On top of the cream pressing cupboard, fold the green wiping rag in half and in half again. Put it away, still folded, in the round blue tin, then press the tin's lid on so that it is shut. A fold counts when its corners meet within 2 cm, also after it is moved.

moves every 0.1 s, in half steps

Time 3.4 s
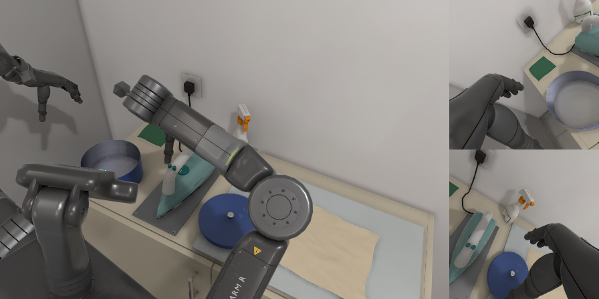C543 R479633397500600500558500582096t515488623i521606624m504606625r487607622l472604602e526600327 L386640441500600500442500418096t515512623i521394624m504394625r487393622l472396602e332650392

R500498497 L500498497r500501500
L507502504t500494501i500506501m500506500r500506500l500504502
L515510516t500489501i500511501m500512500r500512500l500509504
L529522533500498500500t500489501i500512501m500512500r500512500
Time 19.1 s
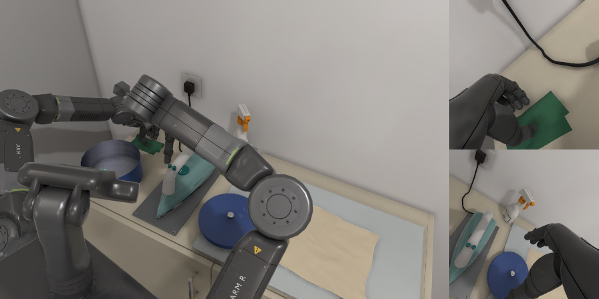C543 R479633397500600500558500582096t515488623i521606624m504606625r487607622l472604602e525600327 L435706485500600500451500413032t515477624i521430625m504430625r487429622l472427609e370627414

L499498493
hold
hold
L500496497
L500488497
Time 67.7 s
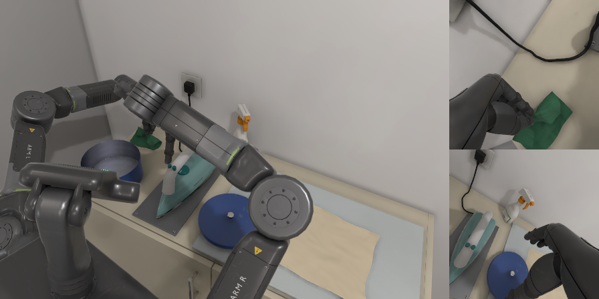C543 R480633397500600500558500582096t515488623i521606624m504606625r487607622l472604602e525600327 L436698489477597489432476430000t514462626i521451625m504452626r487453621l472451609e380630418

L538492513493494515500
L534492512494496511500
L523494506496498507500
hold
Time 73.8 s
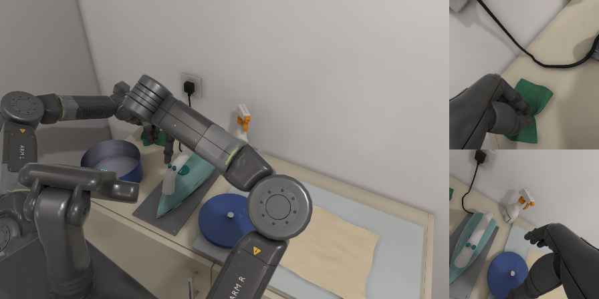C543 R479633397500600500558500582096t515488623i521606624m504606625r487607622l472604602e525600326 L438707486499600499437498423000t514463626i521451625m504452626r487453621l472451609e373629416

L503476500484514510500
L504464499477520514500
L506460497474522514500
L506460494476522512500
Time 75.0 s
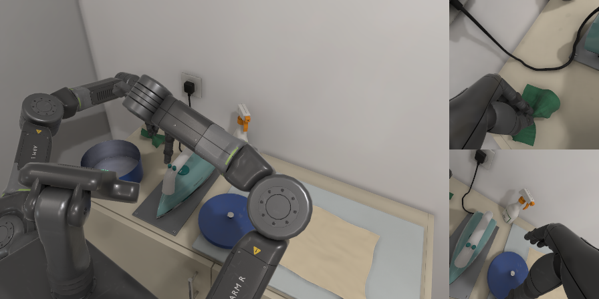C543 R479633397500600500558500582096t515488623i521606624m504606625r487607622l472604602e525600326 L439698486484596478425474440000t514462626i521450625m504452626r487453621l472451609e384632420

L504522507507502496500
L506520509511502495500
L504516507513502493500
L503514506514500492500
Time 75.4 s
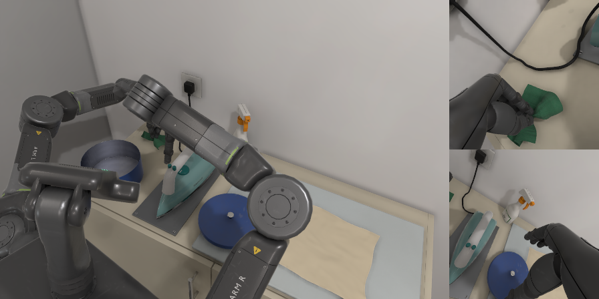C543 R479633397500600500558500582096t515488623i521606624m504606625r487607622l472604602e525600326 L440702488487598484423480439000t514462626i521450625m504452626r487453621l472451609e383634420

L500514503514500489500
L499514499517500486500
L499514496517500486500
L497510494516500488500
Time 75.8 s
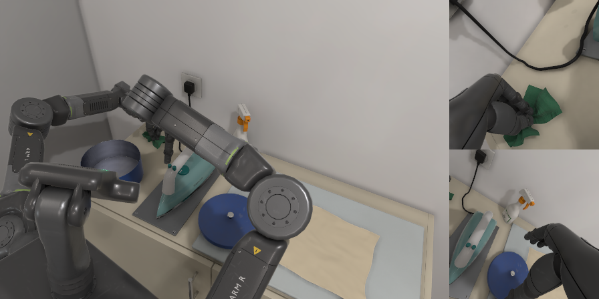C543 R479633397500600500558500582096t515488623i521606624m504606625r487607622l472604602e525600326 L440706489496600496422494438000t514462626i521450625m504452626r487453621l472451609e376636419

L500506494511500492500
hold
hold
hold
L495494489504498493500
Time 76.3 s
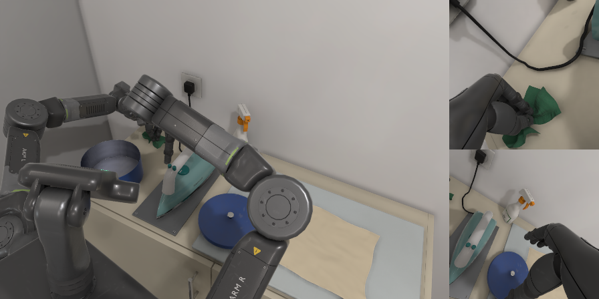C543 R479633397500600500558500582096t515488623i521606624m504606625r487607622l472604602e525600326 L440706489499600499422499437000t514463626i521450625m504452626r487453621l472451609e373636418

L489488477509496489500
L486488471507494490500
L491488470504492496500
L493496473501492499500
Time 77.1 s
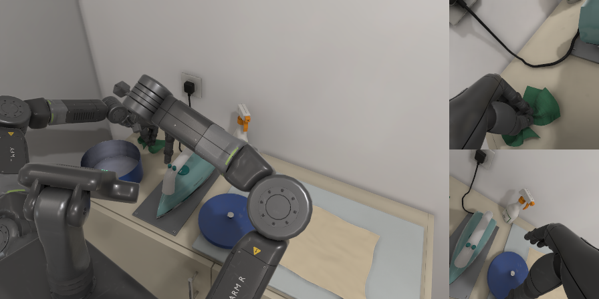C543 R479633397500600500558500582096t515488623i521606624m504606625r487607622l472604602e525600326 L437706481501600501428501431000t514463626i521450625m504452626r487453621l472451609e366631414

hold
hold
hold
hold
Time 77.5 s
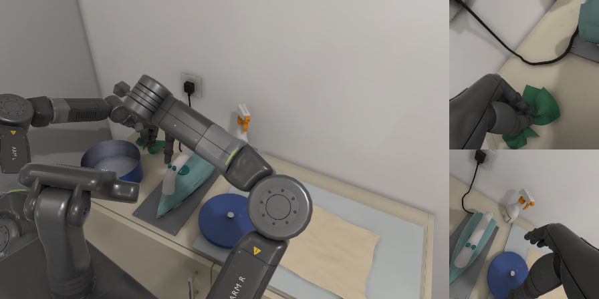C543 R479633397500600500558500582096t515488623i521606624m504606625r487607622l472604602e525600326 L437706481498600499429498430000t514462626i521450625m504452626r487453621l472451609e367630414

hold
L501496499500496500500t501493498i500501500m500499499r500497501l499497501
L503496503500492500500t501505500i500489502m500489500r499488502l497488502
L506496506500490500500t501519499i500476501m500477501r499472502l498475502
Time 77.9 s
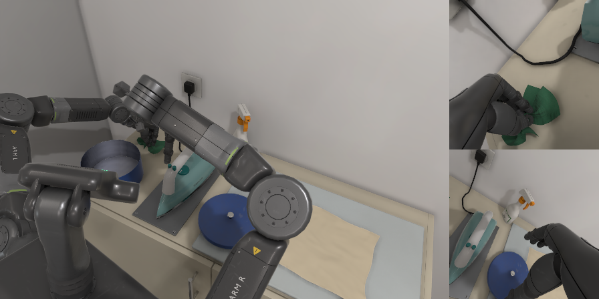C543 R479633397500600500558500582096t515488623i521606624m504606625r487607622l472604602e525600326 L437706481498600499431498428002t515463625i521446626m504446626r487446623l470444610e367629414

L506496506500490500500t501524499i500474499m500476500r499471500l501474500
L506496506500490500500i500478498m500485499r501479499l502482499
L504496504501490499500i500485498m500489499r501491498l501491499
L504496507501490499500i500494500r501497499l501494499
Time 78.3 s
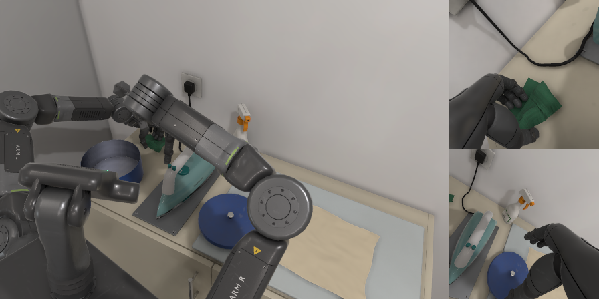C543 R479633397500600500558500582096t515488623i521606624m504606625r487607622l472604602e525600326 L438706483499600499436498423048t515485624i521419625m504424625r487421622l471421610e370628414

L504496504500490500500i500499500
L506496506501490501500i500502501
L504498504501490501500i500502500
L504496507500490500500
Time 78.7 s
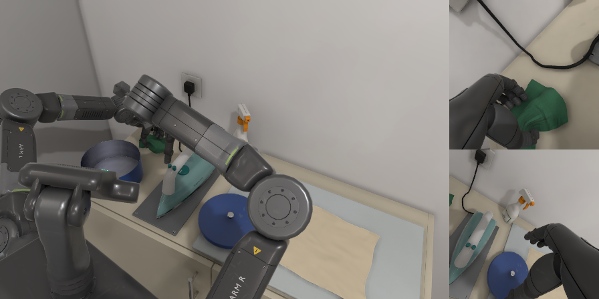C543 R479633397500600500558500582096t515488623i521606624m504606625r487607622l472604602e525600326 L438706484499600499441498419050t515486624i521420625m504421625r487420622l472418609e373626415

L504496507500490500500
L503496506500490500500
L504498504500490500500
L504496504500490500500
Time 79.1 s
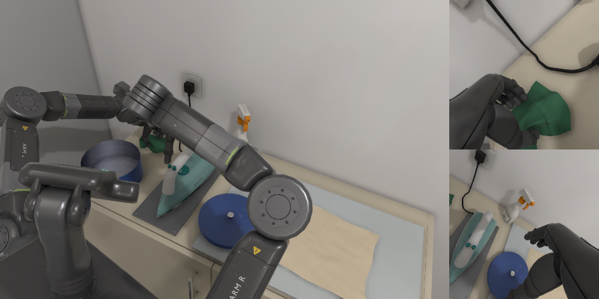C543 R479633397500600500558500582096t515488623i521606624m504606625r487607622l472604602e525600326 L439706486499600498447498415050t515486624i521420625m504421625r487420622l472418609e376625415

L504496504500490500500
L503484503e511488497
L500468500
L496446499501498501500
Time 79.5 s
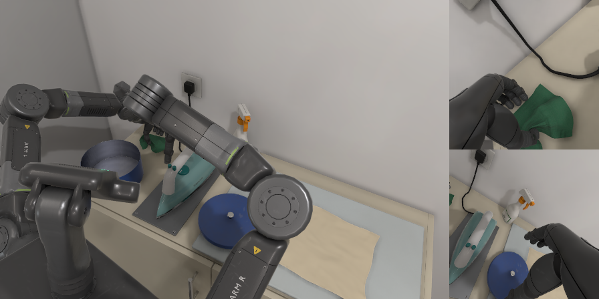C543 R479633397500600500558500582096t515488623i521606624m504606625r487607622l472604602e525600326 L439703487499600498450498414050t515486624i521420625m504421625r487420622l472418609e378623415

L489430497500494500500
L477422500500484500500
L469422502500474500500
L465432504501470501500
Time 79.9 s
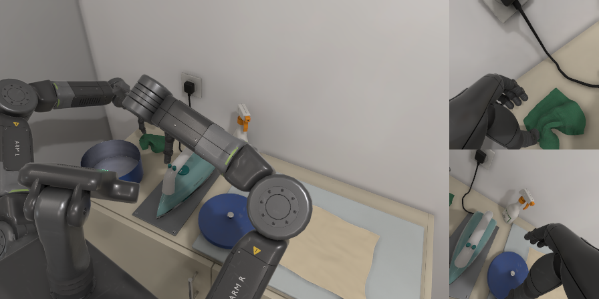C543 R479633397500600500558500582096t515488623i521606624m504606625r487607622l472604602e525600326 L435689487499600498460498408050t515486624i521420625m504421625r487420622l472418609e375617411

L466442502501472501500
L473456501500478500500
L483468500500484500500
L492482500
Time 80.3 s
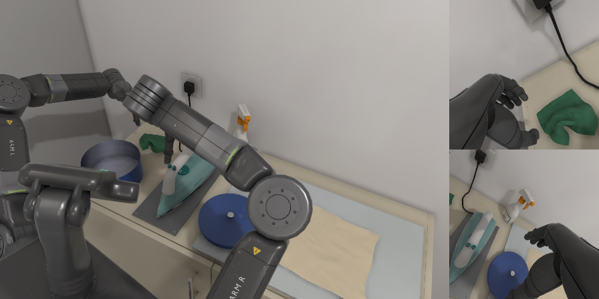C543 R479633397500600500558500582096t515488623i521606624m504606625r487607622l472604602e525600326 L430682488500600498473498404050t515486624i521420625m504421625r487420622l472418609e374612408

hold
L500496497
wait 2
L509510494t500495500i500505500m500504500r500505500l501505500
L517524492
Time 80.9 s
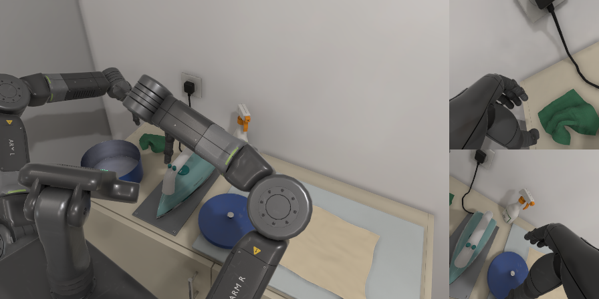C543 R479633397500600500558500582096t515488623i521606624m504606625r487607622l472604602e525600326 L430682488499600499474499404048t515485624i521421625m504422625r487421622l472419609e374611408

L531548486t500499500i500501500m500501500e514522517
L541562485503500500500t500492499i500503499m500502499e514534526
L544572485t500499500i500501500m500501500e516540529
L540570487503500497500t500494500i500504500m500503500e518540527
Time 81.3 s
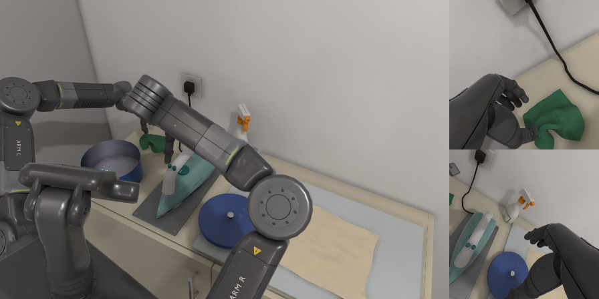C543 R479633397500600500558500582096t515488623i521606624m504606625r487607622l472604602e525600326 L436691486499600499473499404040t515480624i521425625m504425625r487425622l473423609e377616412

L527560488t501487497i500508499m500505499e517532520
L517544492t500502500i500500501m501500500e515524516
L507530496m500499500e511512509
L503526497t499509502i500495501e511512509
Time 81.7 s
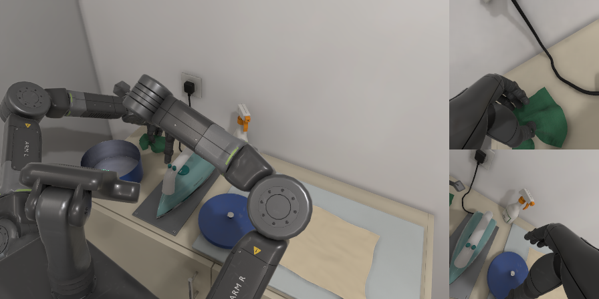C543 R479633397500600500558500582096t515488623i521606624m504606625r487607622l472604602e525600326 L441703485500600500473500404035t515477624i521427626m504427625r487425622l473423609e380621415

L500524497e511512509
L500522497e507512507
L500512497e503506503
Le504506504
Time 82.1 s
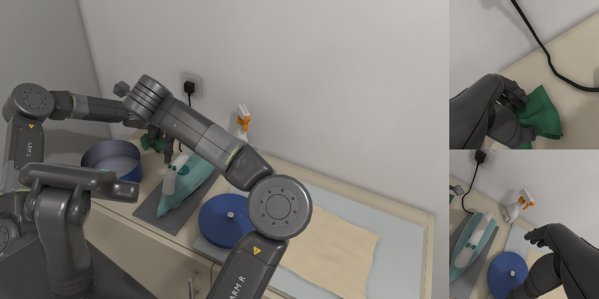C543 R479633397500600500558500582096t515488623i521606624m504606625r487607622l472604602e525600326 L441707485500600500473500404040t515481625i521426626m504426625r487425622l473423609e381622415

hold
hold
hold
L499504496501500501500t501505500i500495500m500495500r500495500l500496500
Lt501512499i500488499m500489500r500490500l500492500
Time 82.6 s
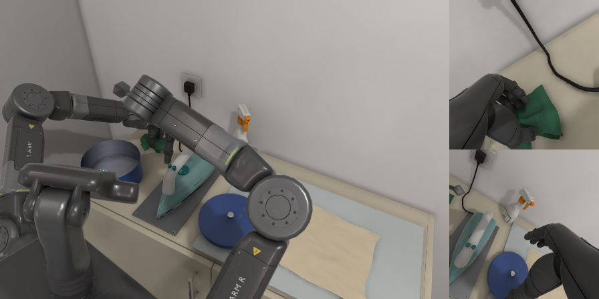C543 R479633397500600500558500582096t515488623i521606624m504606625r487607622l472604602e525600326 L441707485500600500473500404041t515481624i521425626m504425625r487424622l473422609e381622415

L499506496t501520499i500480499m500484500r500485500l500486499
Lt501528498i500475498m500482500r500483500l500485497
Lt501527497i500485500m500481500r500486500l500488496
L499504496t501523497i500495501m500483500r500491500l500493497
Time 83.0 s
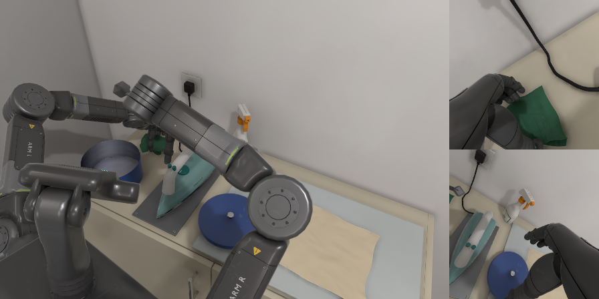C543 R479633397500600500558500582096t515488623i521606624m504606625r487607622l472604602e525600326 L441707485500600501473501404088t515507623i521399624m504408625r487405622l473405607e381622416

Lt500504500i500502501m500486500
L500504497t499492502
L500504497t499489503
Li500501500m501500500
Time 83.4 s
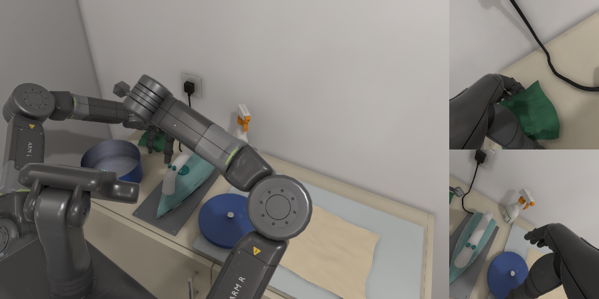C543 R479633397500600500558500582096t515488623i521606624m504606625r487607622l472604602e525600326 L441707485500600501473501404095t515508624i521401625m504394624r487401622l473402605e381622416

L499504496t500496501m501502501
L499506496i500502501m500504501
Lt500496501m500505501
Li500502500m500506501
Lt500495501m500502501r500502500l500501500
Lt500487502i500506501m500504501r500503500l500502501
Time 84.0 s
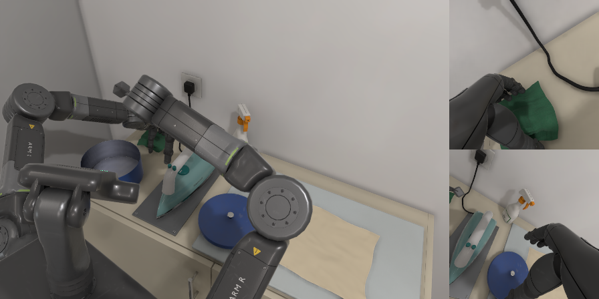C543 R479633397500600500558500582096t515488623i521606624m504606625r487607622l472604602e525600326 L441707485500600502473502404091t515506624i521402625m504396625r487402622l473402606e381622416

Lt501478502i500510502m500507501
Lt501477502i500510502
Lt501484501i500505501m500504501r500501500
L497508500t501492500i500501500r500502500l500501500
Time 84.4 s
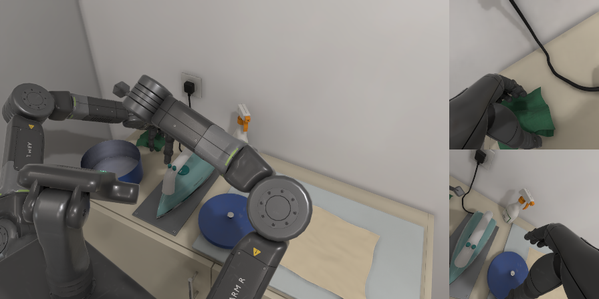C543 R479633397500600500558500582096t515488623i521606624m504606625r487607622l472604602e525600327 L441707485500600501473501404073t514494626i521410627m504403626r487404622l473404606e381622416

L497508500t501498500i500498499m500499500
Lt500501500i500497499r500502500l500501501
L497506497t500502499r500502500l500501501
Lt500503499i500498499
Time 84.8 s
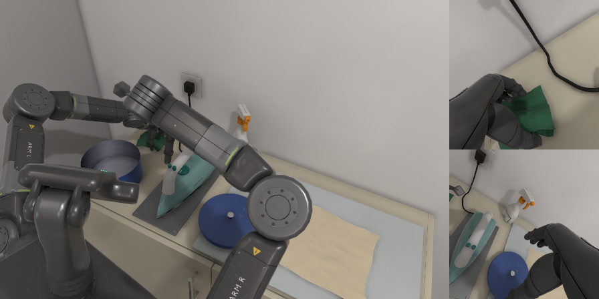C543 R479633397500600500558500582096t515488623i521606624m504606625r487607622l472604602e525600327 L441707485500600501473501404074t515494626i521408626m504402626r487406622l473405607e381622416

Lt500504499i500498500
L497504497t500503500i500500499r500502500l500502501
Lm500501500l500502501
Lt500502500r500502500
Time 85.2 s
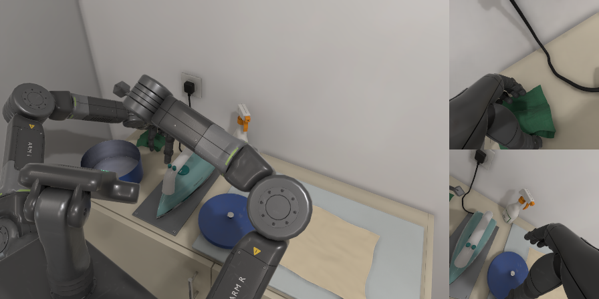C543 R479633397500600500558500582096t515488623i521606624m504606625r487607622l472604602e525600326 L441707485500600501473501404077t515497625i521407626m504402625r488408622l473407608e381622416

L499504496
L500494497500500500500t500499500i500501501
L499484496t500487500i500506501m500504500
L496466496t501474498i500513501m500507500
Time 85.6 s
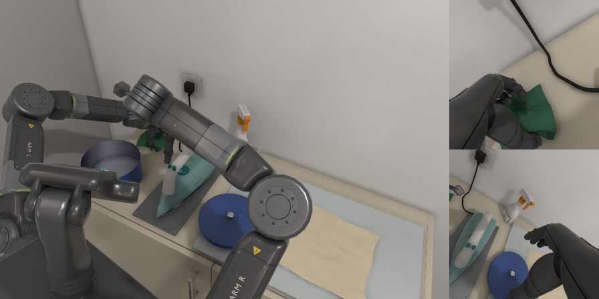C543 R479633397500600500558500582096t515488623i521606624m504606625r487607622l472604602e525600326 L441706485500600501473501404068t515491625i521411626m504405625r488409622l473408608e381622415

L487438496500502500500t502467495i500517500m500510500r500501500
L476414498500506500500t502471493i500518498m500513499r500505500l500505501
L469420499499508501500t499508501i500496499m500502500
L479454498t498516503i500496500m500504500r500509500l500509500
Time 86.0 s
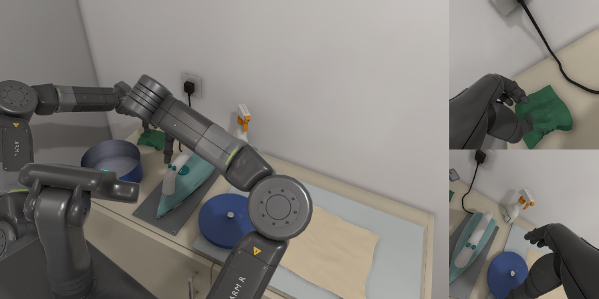C543 R479633397500600500558500582096t515488623i521606624m504606625r487607622l472604602e525600326 L437692485500600500470500405035t516469623i521423625m504415625r488414622l473413609e374618412

Li500499500m500505500r500512500l500510500
L501498499500500500500t500505500i500502500m500508500r500508500l500504500
Lt501487497i500507499m500501499l500502500
L500496497t500501500i500502500m500502500r500502500l500502500
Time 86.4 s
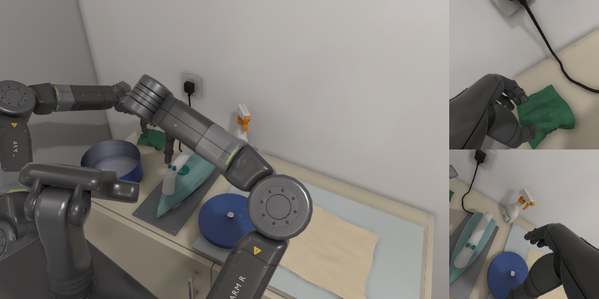C543 R479633397500600500558500582096t515488623i521606624m504606625r487607622l472604602e525600326 L436692485500600500470500405036t515474623i521426625m504420625r488423622l473420609e373618411

Lm500504500
L501500499500502500500m500504501l500502500
L507510504500504500500m500504500
L511524509500508500500m500501500
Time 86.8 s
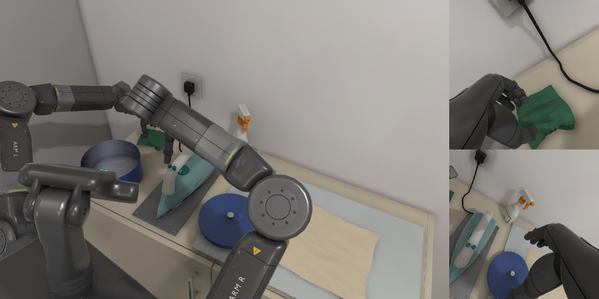C543 R479633397500600500558500582096t515488623i521606624m504606625r487607622l472604602e525600326 L437693486500600500468500405040t515481624i521426625m504424625r488425622l473423609e373619412

L514540512500512500500m500502500
L513546510500512500500
L508542506
L504532501
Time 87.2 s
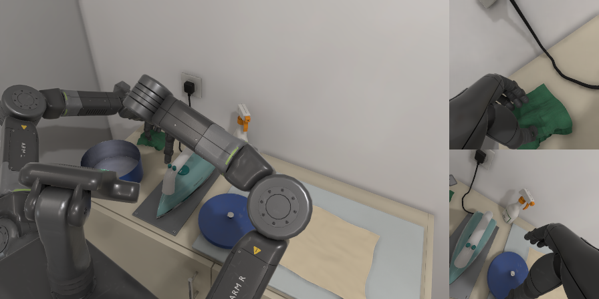C543 R479633397500600500558500582096t515488623i521606624m504606625r487607622l472604602e525600326 L439702488500600500462499407040t515481624i521426625m504426625r488425622l473423609e376623415

L501526499
L500524497
L500524497
L501518499
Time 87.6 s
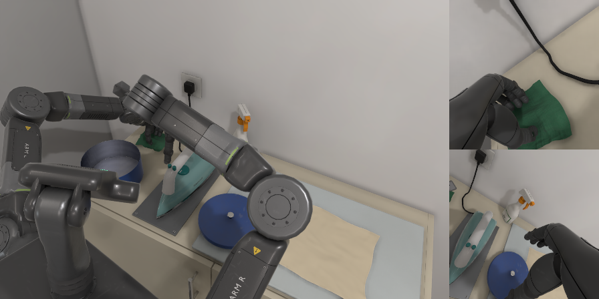C543 R479633397500600500558500582096t515488623i521606624m504606625r487607622l472604602e525600326 L439707488500600500463500407040t515481624i521426625m504426625r488425622l473423609e377625416

L503510497
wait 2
L499504496
Lm499499500
Lt501500500i500498500
L499506496
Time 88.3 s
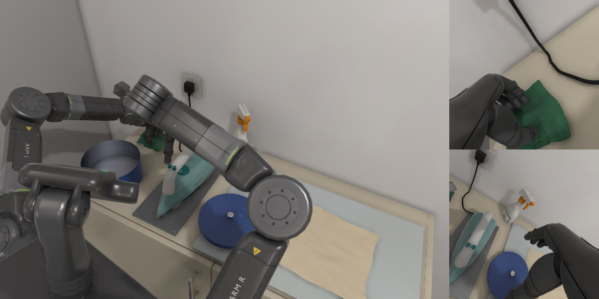C543 R479633397500600500558500582096t515488623i521606624m504606625r487607622l472604602e525600326 L439707488500600500462500407040t515481624i521426625m504426625r488425622l473423609e378626416

Li501498501m500499501
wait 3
L499508496500500500500
hold
hold
